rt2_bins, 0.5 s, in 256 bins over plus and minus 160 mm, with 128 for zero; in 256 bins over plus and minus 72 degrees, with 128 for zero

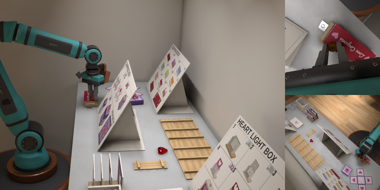R 387 -50 48, -1 0 -100, -58 82 0, 22. Base. Camera -43 -1736 727, 36 86 -36, 93 -37 3

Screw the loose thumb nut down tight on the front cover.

0 128 128 128 129 128 24 228 128 128 128
